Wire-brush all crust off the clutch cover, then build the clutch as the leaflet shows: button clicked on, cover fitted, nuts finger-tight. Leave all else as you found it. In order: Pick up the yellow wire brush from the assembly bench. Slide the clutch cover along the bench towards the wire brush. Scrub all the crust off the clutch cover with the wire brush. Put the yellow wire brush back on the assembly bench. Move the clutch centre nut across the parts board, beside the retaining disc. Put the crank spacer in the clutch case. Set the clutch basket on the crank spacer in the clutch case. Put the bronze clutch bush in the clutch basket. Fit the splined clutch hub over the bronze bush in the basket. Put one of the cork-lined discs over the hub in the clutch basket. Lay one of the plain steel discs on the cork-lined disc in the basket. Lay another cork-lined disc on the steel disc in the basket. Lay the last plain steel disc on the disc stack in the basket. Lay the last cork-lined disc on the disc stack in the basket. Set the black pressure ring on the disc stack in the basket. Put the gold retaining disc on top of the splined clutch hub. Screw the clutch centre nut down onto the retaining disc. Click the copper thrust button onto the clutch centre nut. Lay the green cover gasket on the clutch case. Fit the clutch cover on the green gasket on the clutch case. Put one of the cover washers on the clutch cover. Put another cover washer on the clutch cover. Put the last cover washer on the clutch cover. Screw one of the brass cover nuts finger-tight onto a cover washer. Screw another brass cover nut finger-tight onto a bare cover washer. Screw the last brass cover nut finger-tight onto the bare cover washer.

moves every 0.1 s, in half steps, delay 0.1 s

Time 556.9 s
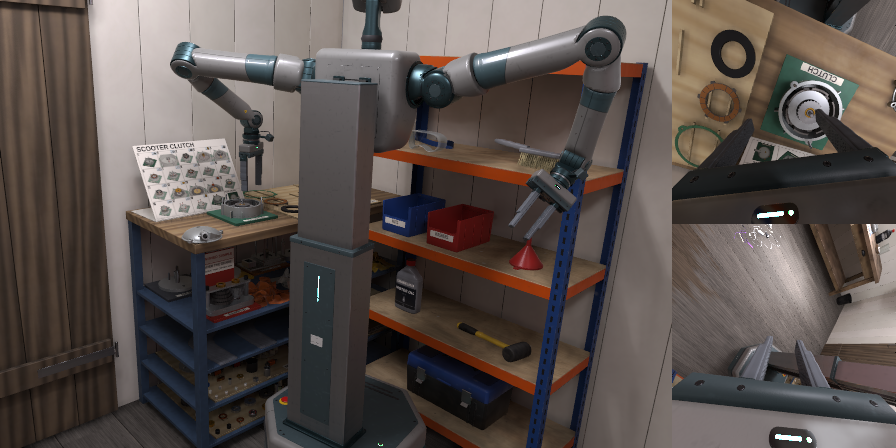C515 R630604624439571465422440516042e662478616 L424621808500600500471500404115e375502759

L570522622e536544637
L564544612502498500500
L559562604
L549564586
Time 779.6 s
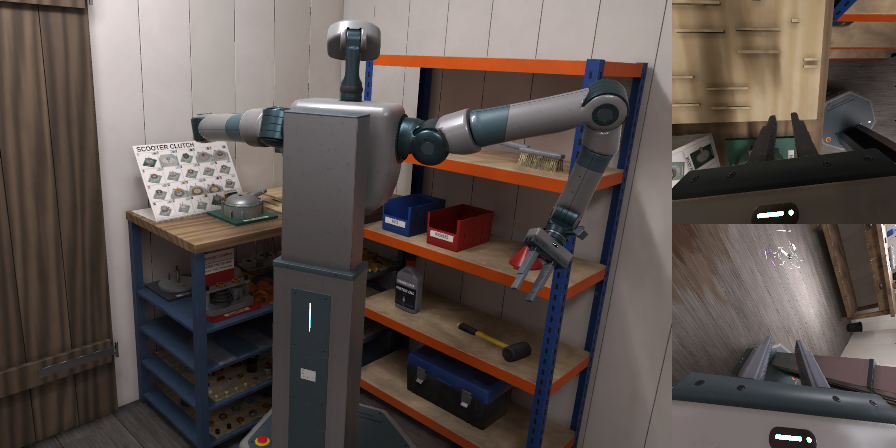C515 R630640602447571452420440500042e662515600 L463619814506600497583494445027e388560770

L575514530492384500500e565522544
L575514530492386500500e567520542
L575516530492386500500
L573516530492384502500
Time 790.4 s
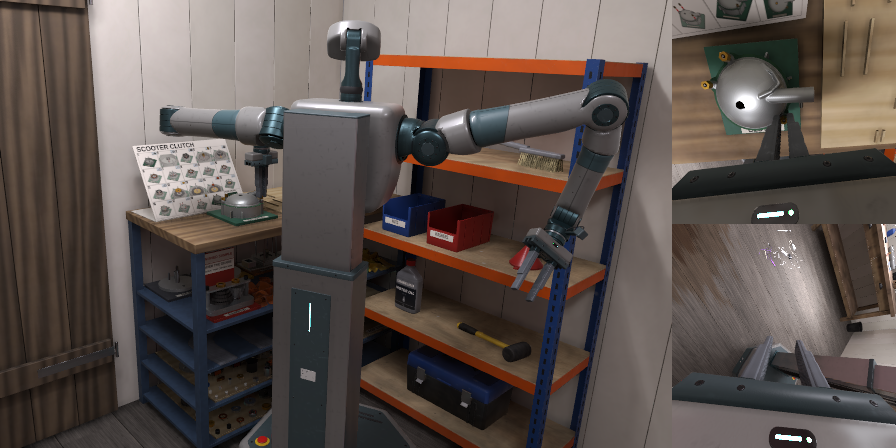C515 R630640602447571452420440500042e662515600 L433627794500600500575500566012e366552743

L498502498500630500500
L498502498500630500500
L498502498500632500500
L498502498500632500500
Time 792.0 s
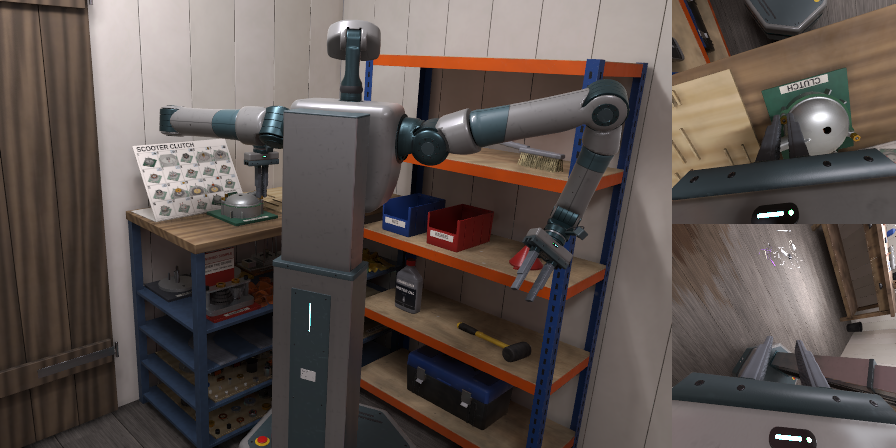C515 R630640602447571452420440500042e662515600 L434628794500600500414500449012e366551743

L498502498500632500500
L498502498500628500500
L498500498500594502500
L498500498500550502500
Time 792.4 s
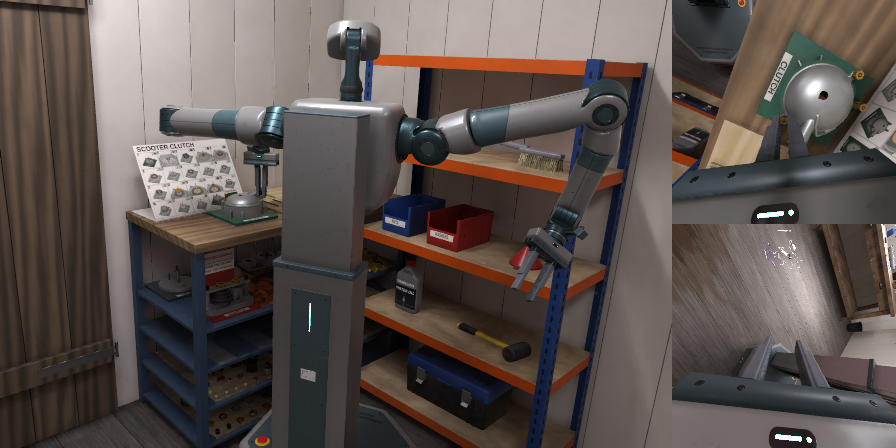C515 R630640602447571452420440500042e662515600 L433628794500600500404500529012e366552743

hold
hold
L498500498500500500500
hold
L498500498500500500514
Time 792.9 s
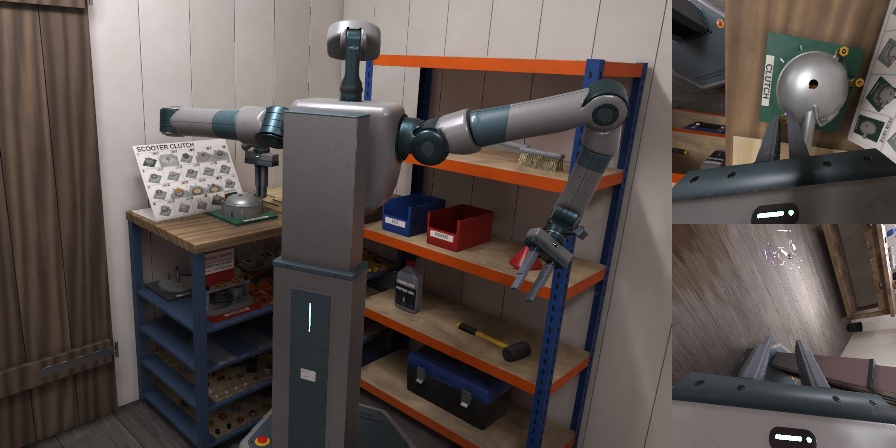C515 R630640602447571452420440500042e662515600 L433628794500600500413500549012e366552743

L498500498500500500509
L498500500500496500500
L498500500500462500500
L498498500500418500500
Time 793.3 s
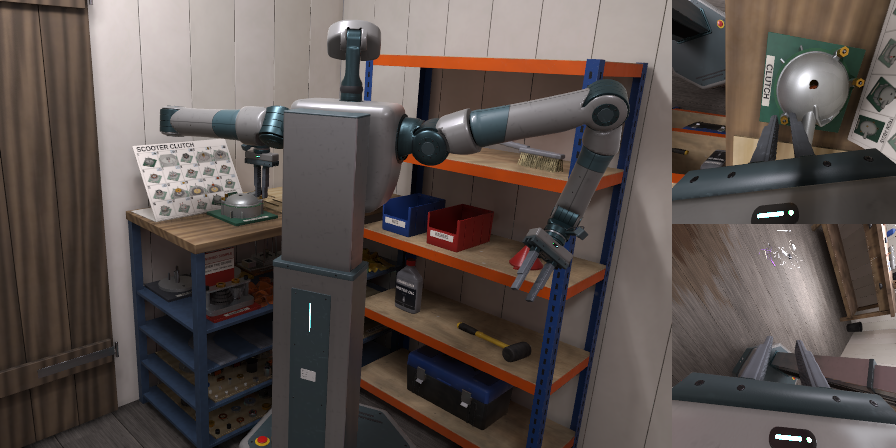C515 R630640602447571452420440500042e662515600 L434628794500600500412500548021e366552743

L498496498500384500500
L498498498500372500500
L500498498500368500500
L500498498500368500500
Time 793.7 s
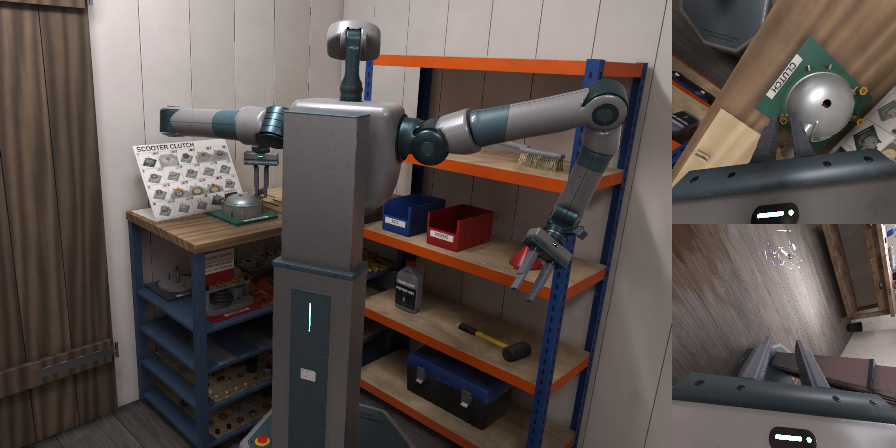C515 R630640602447571452420440500042e662515600 L433628794499600500401499489021e366552743

L500498498500368500500
L498498498500368500500
L498498500502368500500
L500498500502370500500
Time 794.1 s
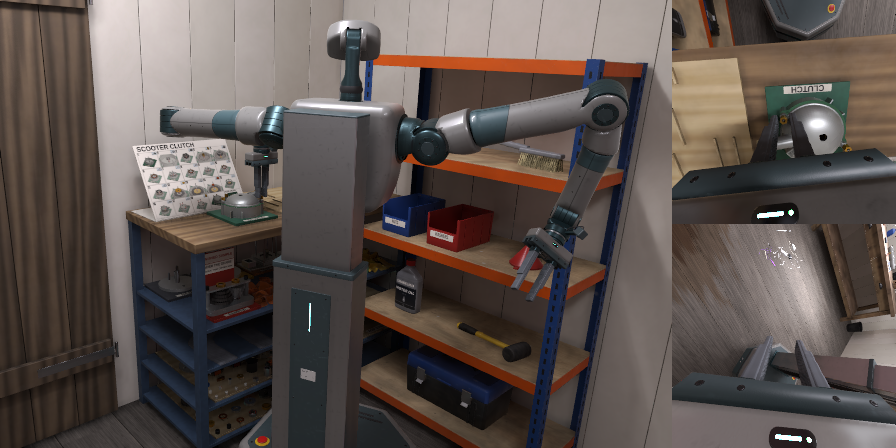C515 R630640602447571452420440500042e662515600 L433628794500600499442499419021e366552743

L500498498502370500500
L500500498500370498500
L498500498500368498500
L498498500500368500500
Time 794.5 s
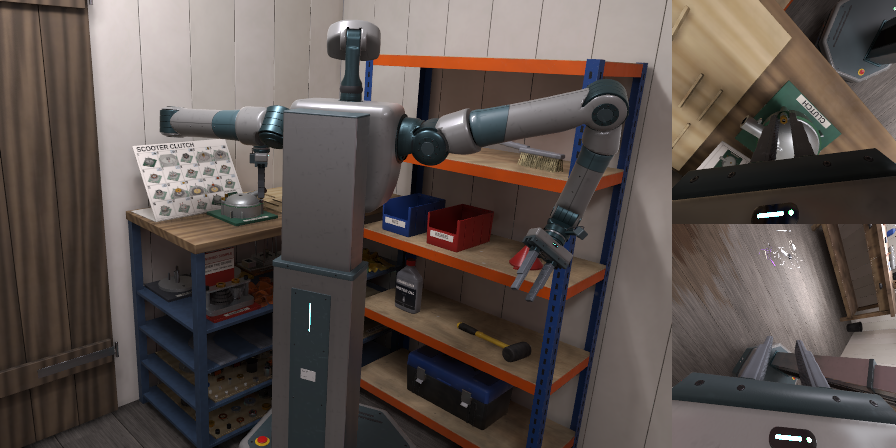C515 R630640602447571452420440500042e662515600 L433627794500600500520500402021e366552743

L500498498500368500500
L500498498500370500500
L500500498500370500500
L498498498500368500500
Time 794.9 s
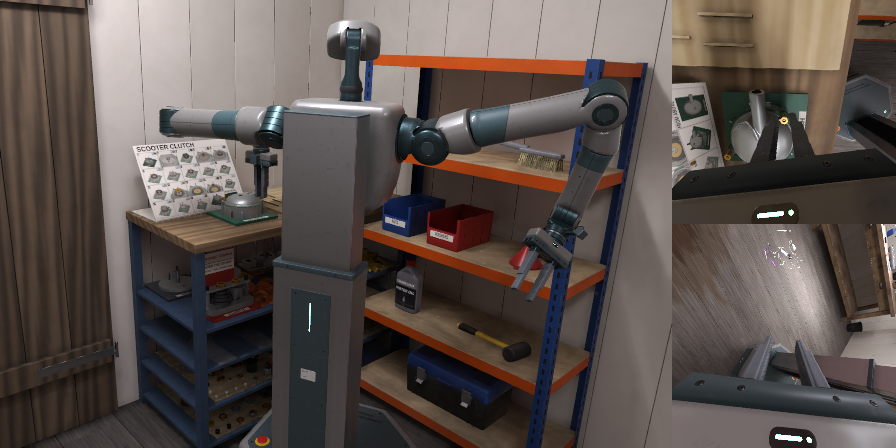C515 R630640602447571452420440500042e662515600 L433627794500600500586500449021e366552743

L498498498500368500500
L498498498500368500500
L500500498500370500500
L500500498500370502500
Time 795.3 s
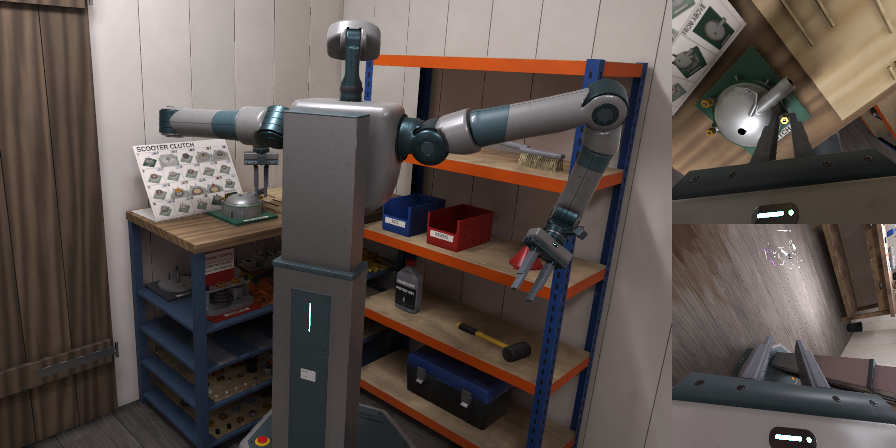C515 R630640602447571452420440500042e662515600 L433627794501600500596500529021e366552743

Re500500500 L500498498500368502500e502496504
L498498500500368500500
L498498500502368500500
L498500498500398500500
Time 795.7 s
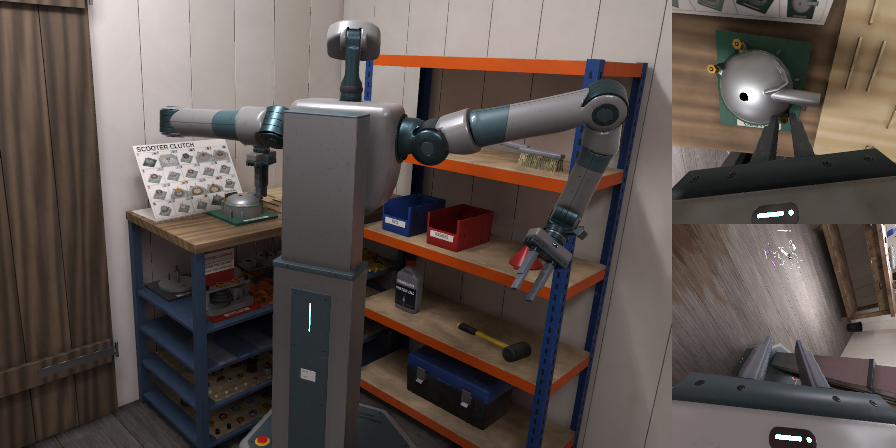C515 R630640602447571452420440500042e662515600 L433627794500600500543500590021e366552743

L500500498500442500479
hold
hold
hold
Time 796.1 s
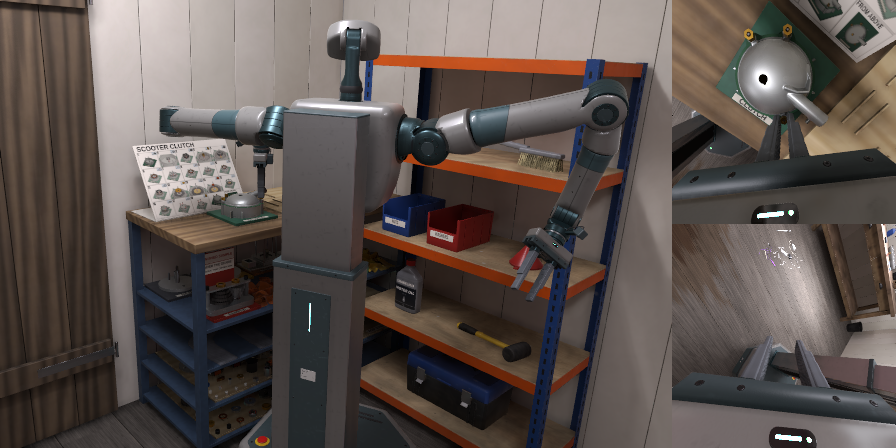C515 R630640602447571452420440500042e662515600 L433628794500600500498500600012e366552743

hold
L500500498500530500500
L500500498500574500500
L500502498500610500500
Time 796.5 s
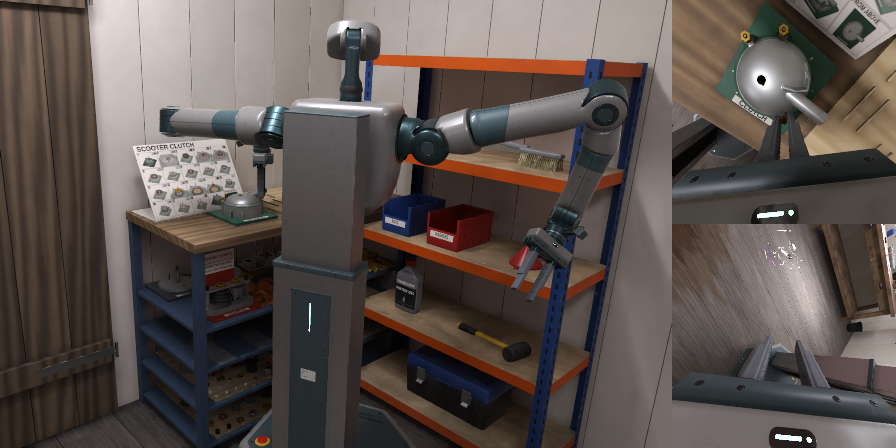C515 R630640602447571452420440500042e662515600 L433628794500600500508500600012e366552743

L500502498500626500500
L500502498500630500500
L498502498500632500500
L498502498500632500500
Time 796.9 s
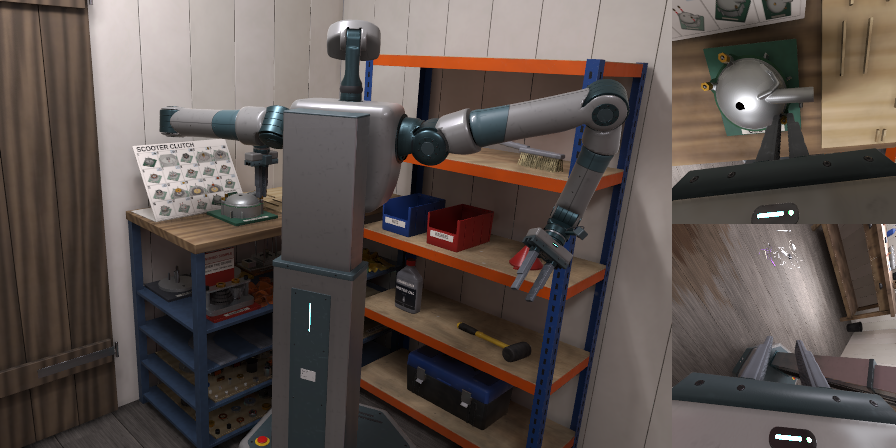C515 R630640602447571452420440500042e662515600 L433628794500600500576500565012e366552743

L498502498500632500500
L498502498500632500500
L498502498500632500500
L498502498500632500500
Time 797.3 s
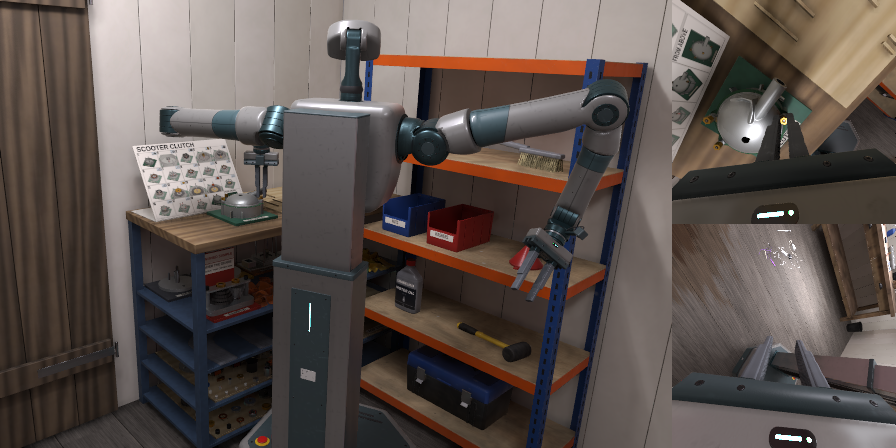C515 R630640602447571452420440500042e662515600 L434628794500600501599500487012e366552743

L498502498498632500500
L498502498498632500500
L498502498500630500500
L498502498500630500500
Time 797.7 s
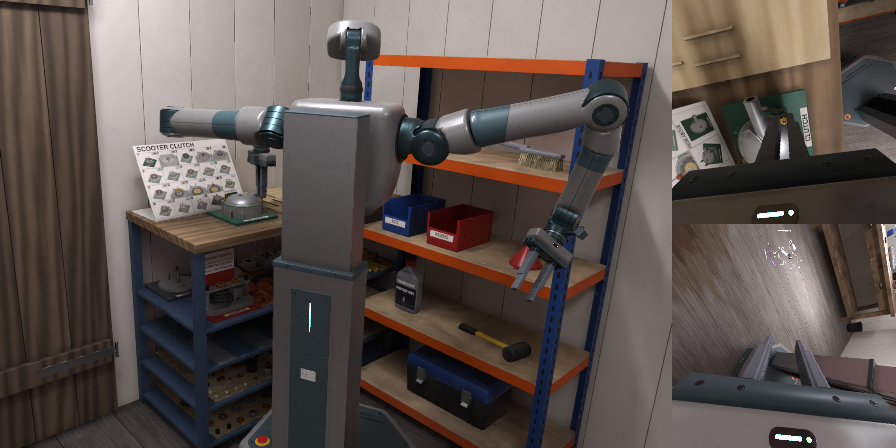C515 R630640602447571452420440500042e662515600 L434628794500600500557500418012e366552743

L498502498500632500500
L496502498500632500500
L496502498500632500500
L496502498500630500500
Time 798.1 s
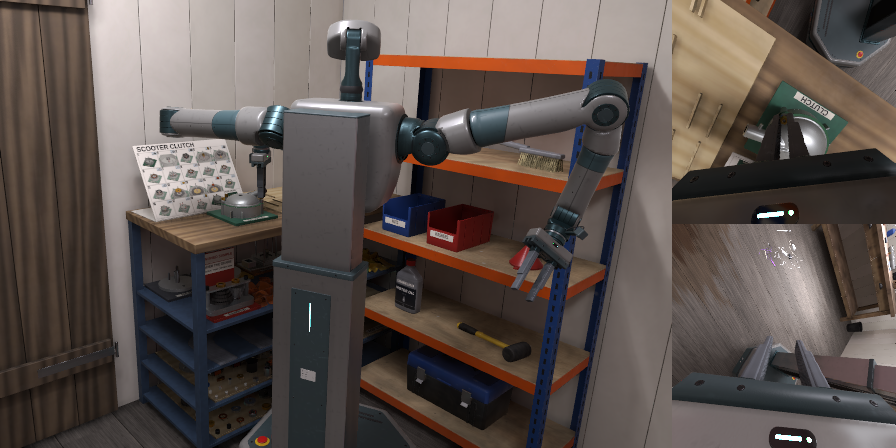C515 R630640602447571452420440500042e662515600 L434628794500600500478500402012e366552743

L496502498500630500500
L498502498500632500500
L498502498500632500500e502496504
L498502500500632500500
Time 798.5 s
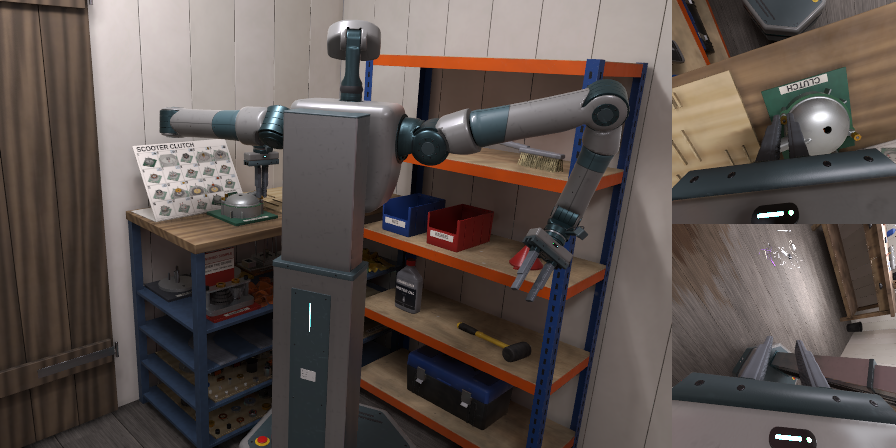C515 R630640602447571452420440500042e662515600 L434628794500600500413500451012e366553743

L498502500500632500500
L498502500500632500500
L498502500500610500500
L498502500502566500500
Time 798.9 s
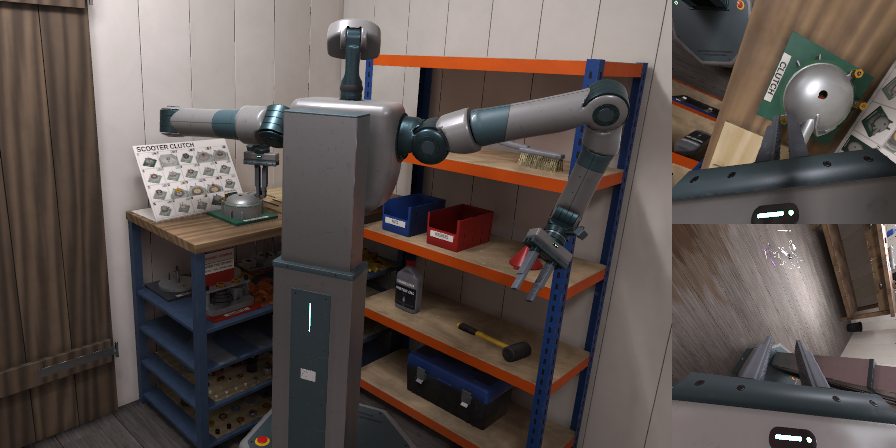C515 R630640602447571452420440500042e663515600 L433628794500600499405500531012e366552743

hold
hold
L498502500500500500500
hold
hold
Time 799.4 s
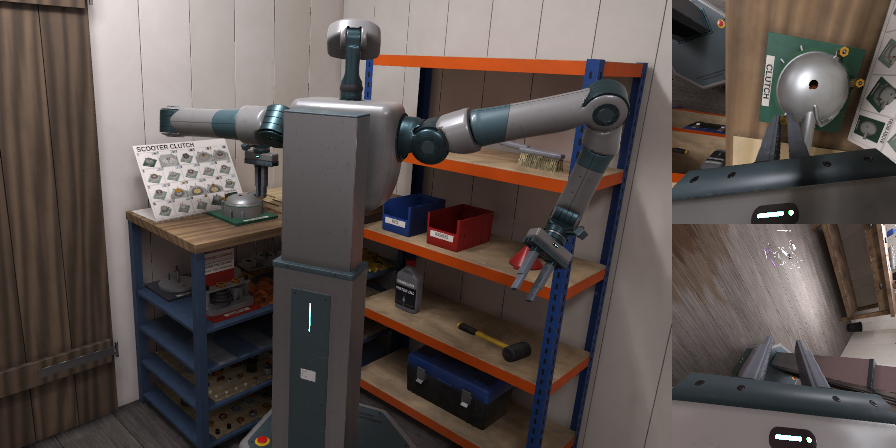C515 R630640602447571452420440500042e663515600 L433628794500600500413500549012e366552743

L498502500500500500514
L498502500500500500509
hold
hold
L498500500502478500500
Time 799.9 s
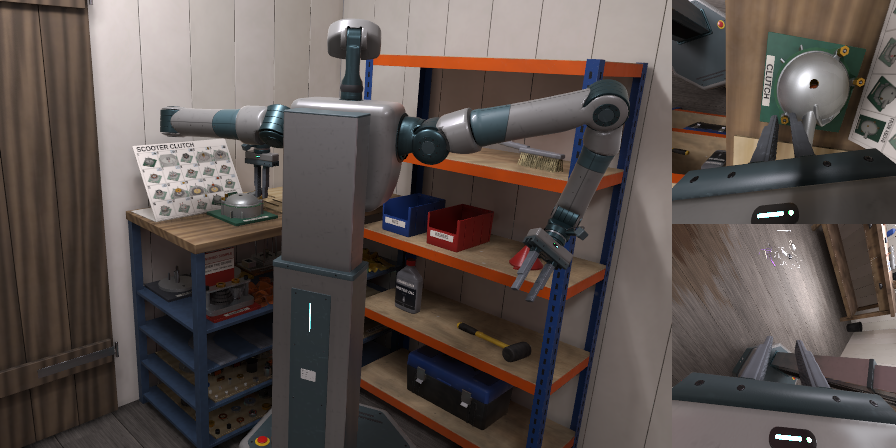C515 R630640602447571452420440500042e663515600 L434628794500600499413500549021e366552743

L498498500502434500500
L496498498500394500500
L496498496500374500500
L498498496500368500500
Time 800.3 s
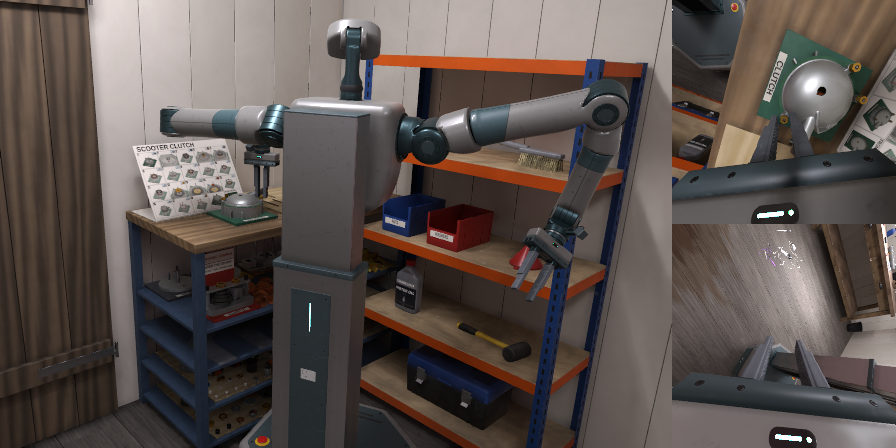C515 R630640602447571452420440500042e663515600 L434628794500600500402500518021e366552743

L500498498500368500500
L500498498500368500500
L500500500500368500500
L498498500500368500500
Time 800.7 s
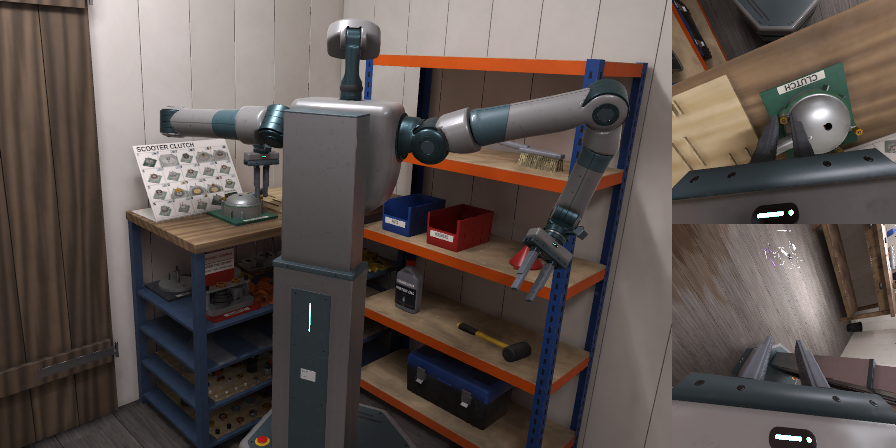C515 R630640602447571452420440500042e663515600 L433628794500600499421499439021e366552743

L498498500502370500500
L498498498502370500500
L500500498500370500500
L500498498500368498500
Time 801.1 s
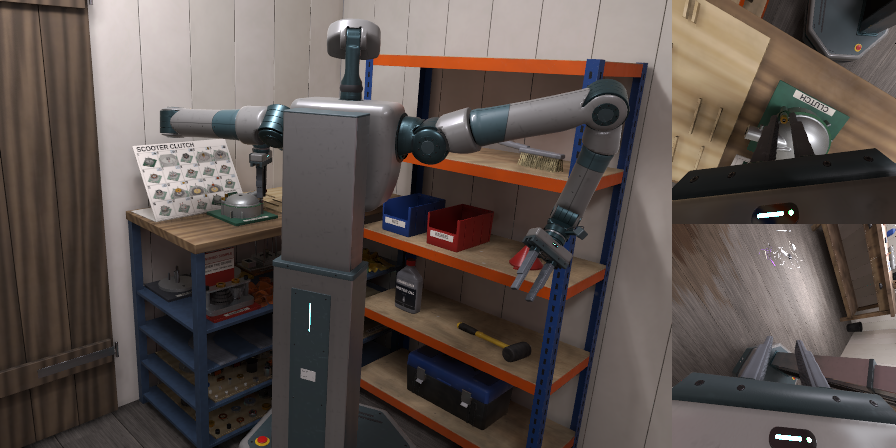C515 R630640602447571452420440500042e663515600 L433628794500600500491500400021e366553743

L500498498500368498500
L498498498502368500500
L498500498500368500500
L498500498500368500500
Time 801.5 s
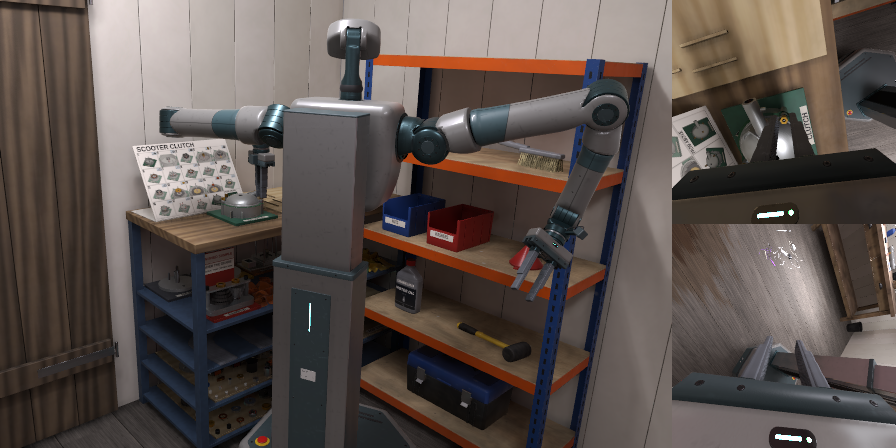C515 R630640602447571452420440500042e663515600 L433628794500600500568500427021e366552743

L500498500500370500500
L498500498500370500500e500496504
L500500498500370500500
L498498498500368500500
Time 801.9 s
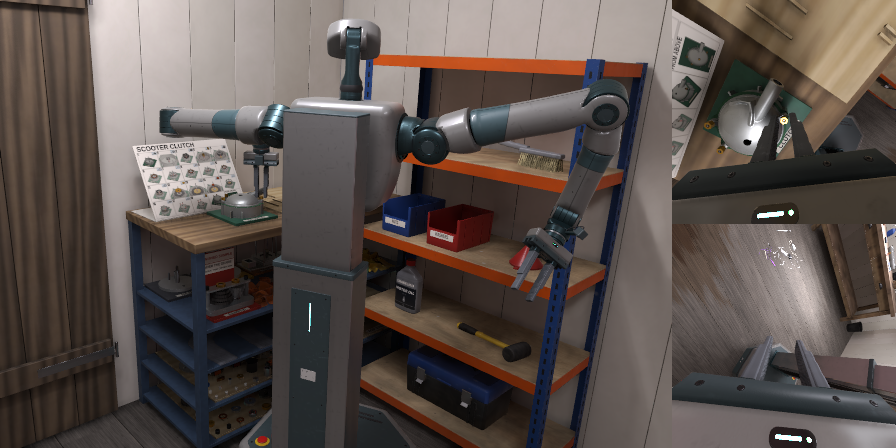C515 R630640602447571452420440500042e663515600 L433628794500600500600500500021e366552743

L498498498500368500500
L498498498500368500500
L500500498500368500500
L500500498500368500500
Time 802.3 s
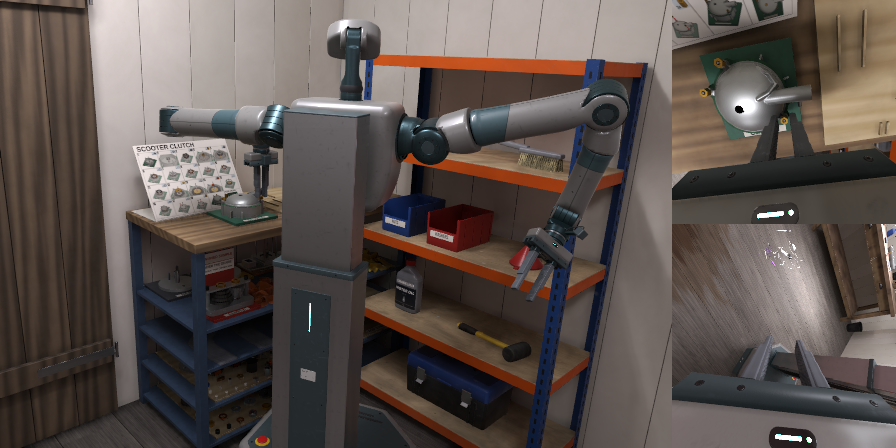C515 R630640602447571452420440500042e663515600 L433628794500600500567500574021e366552743

L500500498500382500500
L498500498500424500500
L498500498500466500479
hold
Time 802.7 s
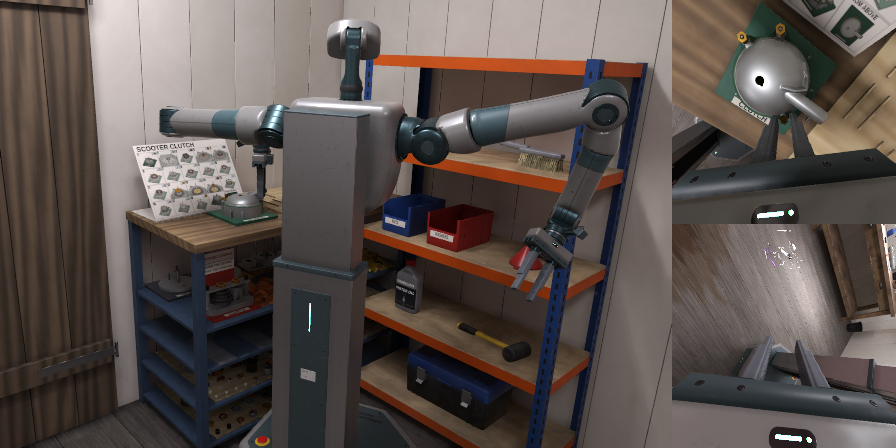C515 R630640602447571452420440500042e663515600 L433628794500600500502500600021e366552743

hold
hold
L500498498500514500500
L500500498500556500500
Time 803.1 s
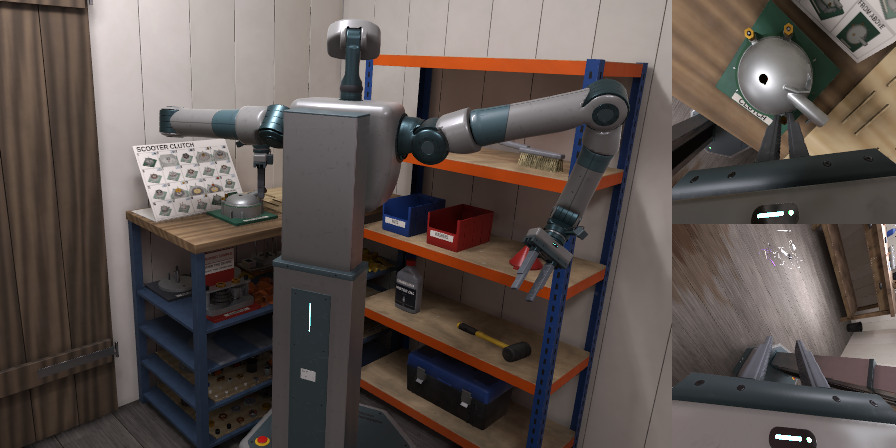C515 R630640602447571452420440500042e663515600 L433628794500600500498500600012e366552743

L500500498500598500500
L500500498500624500500
L500500498500630500500
L500500498500630500500
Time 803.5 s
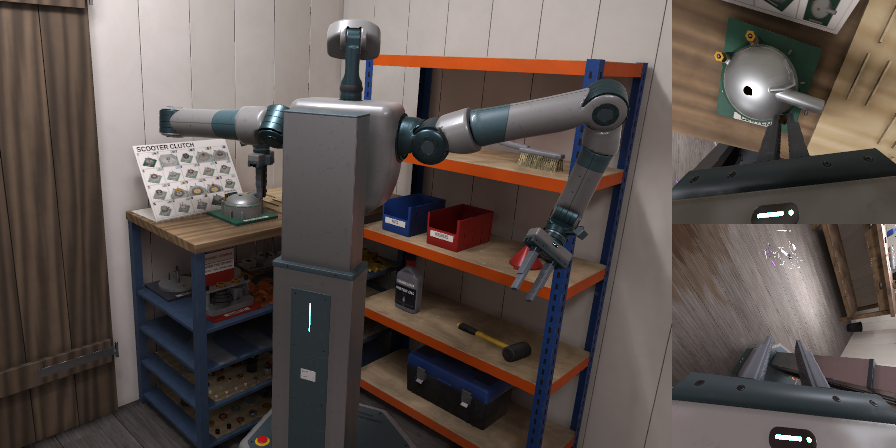C515 R630640602447571452420440500042e663515600 L433628794500600500546500589012e366552743

L498500498500630500500
L498500498500632500500
L498500498500632500500
L498500498500632500500
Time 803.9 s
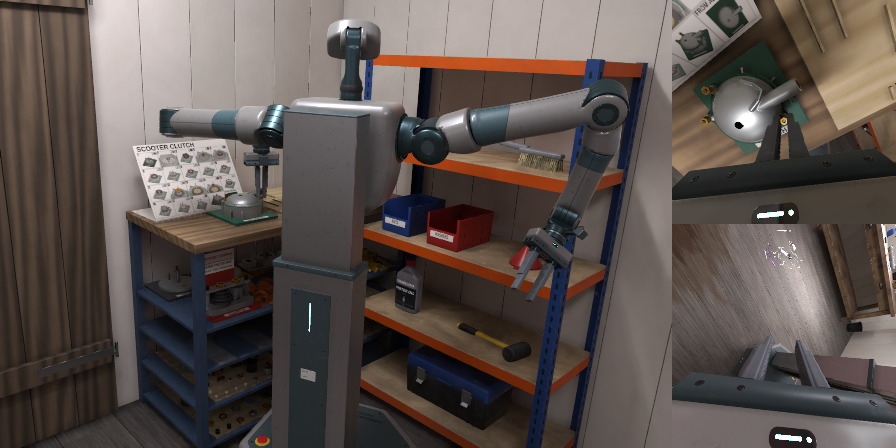C515 R630640602447571452420440500042e663515600 L433628794500600500597500526012e366553743

L498500498500630500500
L498500498500630500500
Re498500500 L498500498500632500500e500494502
L498500498500632500500
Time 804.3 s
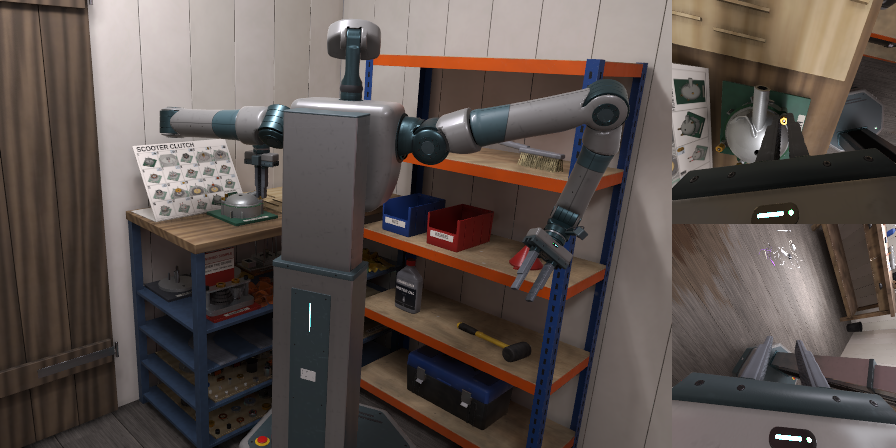C515 R630640602447571452420440500042e663515600 L434628794500600500584500446012e366553743

L498500498500636500500
L498500498500640500500
L498500498500634500500
L498500498500632500500
